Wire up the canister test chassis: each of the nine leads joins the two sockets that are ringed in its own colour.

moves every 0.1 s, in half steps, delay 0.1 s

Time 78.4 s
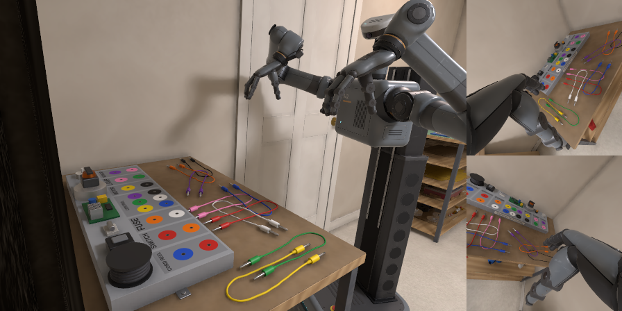C516 R525519528499600500402499480096t517487622i529606624m506607625r482607621e552497618 L567518420500600501598500520096t517513622i529394623m506393625r482393621e657530416

hold
R500496500 L500496500
R500484500e500484500 L500484500e500484500
R500470500e500468500 L500470500e500470500
R502458501e500458500 L502456501e500458500
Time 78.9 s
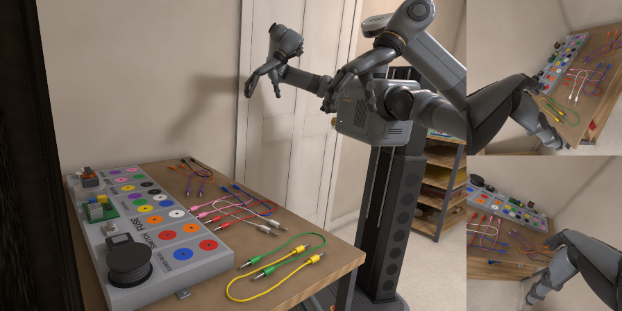C516 R525516528499600500402499480096t517487622i529606624m506607625r482607621e552496618 L567515420500600501598500520096t517513622i529394623m506393625r482393621e657529416

R502448501e501454498 L502446501e498450499
R502450501e501456498 L500450500e498452499
R500458500e500460500 L500458500e498460499
R500460500e500462500 L500462500e500462500
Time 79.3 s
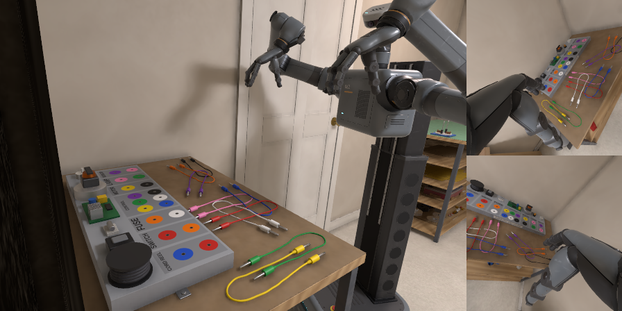C516 R525506528499600500402499480096t517487622i529606624m506607625r482607621e552487618 L567505420500600500598500520096t517513622i529394623m506393625r482393621e657519416

R500464500e500464500 L500466500e500464500
R500464500e500464500 L500464500e500464500
R500464500e500464500 L502464501e500464500
R500464500e500464500 L501464503e500466500
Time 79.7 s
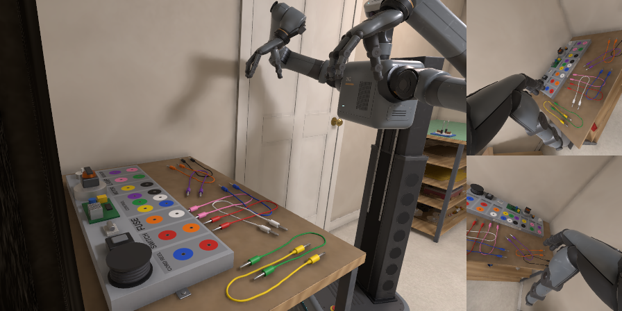C516 R525498528499600500402499480096t517487622i529606624m506607625r482607621e552479618 L567497420500600501598500520096t517513622i529394623m506393625r482393621e657511416

R500466500e499466502 L499466502e500466500
R500464500e499464502 L500464500e500464500
R500470500e499464502 L500470500e503468502
R502482501e501474503 L500480500e503478502
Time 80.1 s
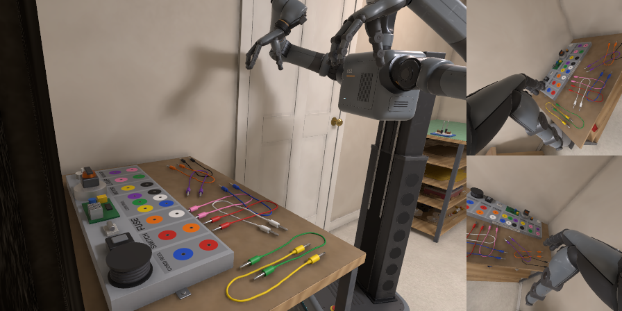C516 R525491528499600500402499480096t517487622i529606624m506607625r482607621e552471618 L567489420500600500598500520096t517513622i529394623m506393625r482393621e657503416

hold
hold
R498498499
hold
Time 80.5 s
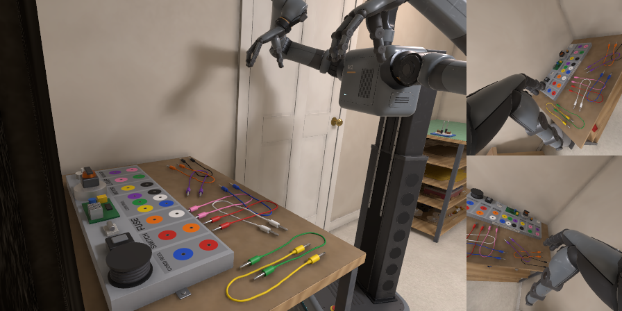C516 R525489528499600500402499480096t517487622i529606623m506607625r482607621e552468618 L567488420500600501598500519096t517513622i529394623m506393625r482393621e657501416

hold
Lm500501500
Lm500515500r501508501
Lm500547486r503537497
L500500500i500501500m500555466r505562472
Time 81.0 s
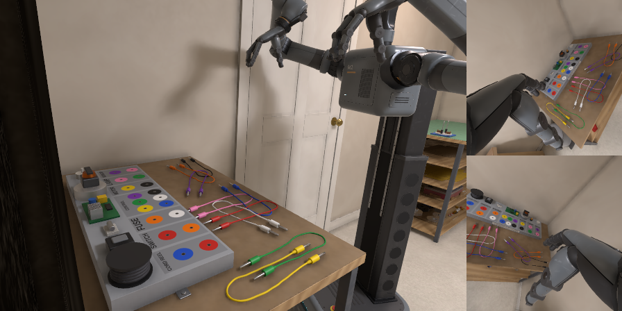C516 R525489528499600500402499480096t517487622i529606623m506607625r482607621e552468618 L567488420500600501598500520096t517513622i529394623m506402625r482398622e657501416

Lm500543454r504556453
Lm500519464r502529451
hold
Lm500502494r500500490
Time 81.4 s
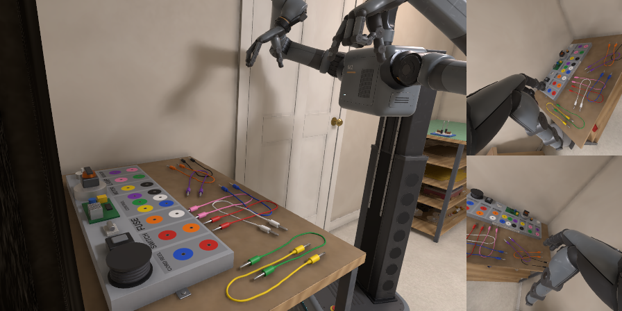C516 R525489528499600500402499480096t517487622i529606623m506607625r482607621e552468618 L567488420500600501598500520071t517513622i529395624m506454581r487460579e657501416

Lr500500496
L491516504499502502500t500495502i499510502r500500498
L475548506498508503500t500489502i499516500
L460574508500512504500i499515498
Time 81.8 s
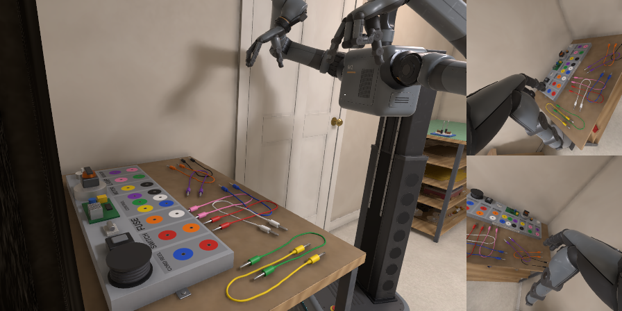C516 R525489528499600500402499480096t517487622i529606623m506607625r482607621e552468618 L565491420499600500598501518066t517511623i528400625m506456575r487460567e657501416

L452586510500514504500t500489500i499512492
L452590510499516506500t500490496i499511486
L450592512500516507500t500489491i499511487
L450592512500514507500t500488485i499510492
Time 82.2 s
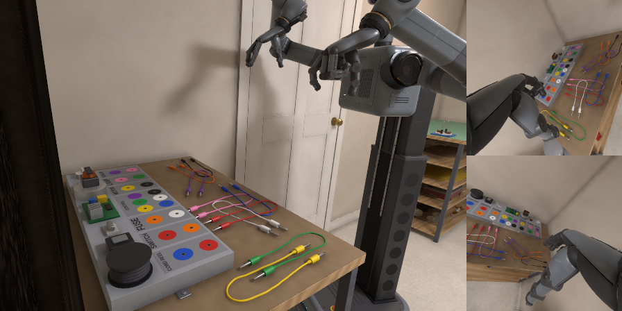C516 R525489528499600500402499480096t517487622i529606623m506607625r482607621e552468618 L555509422496600500600504507041t517495622i527420614m506456575r487460567e658508418

L450590512499514509500t500490487i499510497
L452592510499516509500t500490492i499511500
L452592510500516507500t500490497i500505500
L450590512500514507500t500489499i500505500
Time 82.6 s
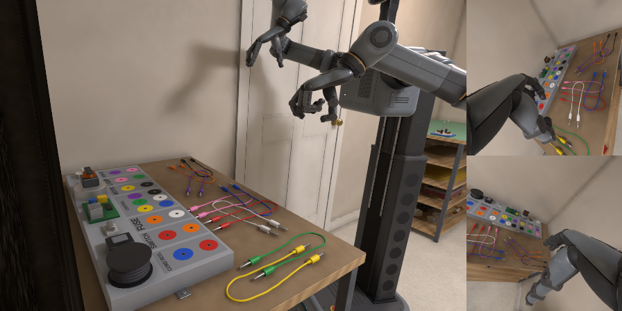C516 R525489528499600500402499480096t517487622i529606623m506607625r482607621e552468618 L545529425491600501600509496021t517482608i526432609m506456575r487460567e658514420

L449592511500514507500t500499499i500502499
L450592509500516507500t501496499i500508497m500500497r500499498
L450592509500516507500t500501500i500501500m500500499r500499500
L453586511500514507500t500498501m500500501r500500501
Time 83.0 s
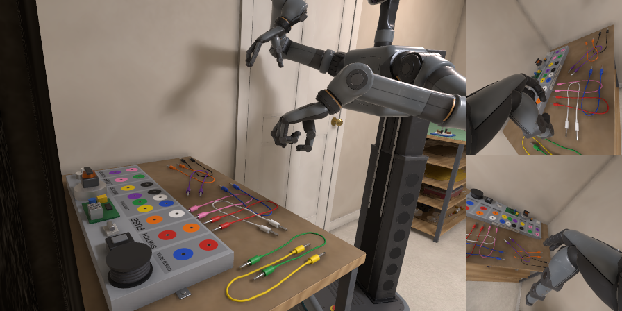C516 R525489528499600500402499480096t517487622i529606624m506607625r482607621e552468618 L534548428487599503598513485012t518476607i525438607m506456574r487460566e653520421

L456578510500512507500t499497501m500500502
L468556506499508506500t500498500i500502500m500500501
L486528503t501492496i499508496m500500497r500500498
Lt500498499i500501500m500500499r500500499
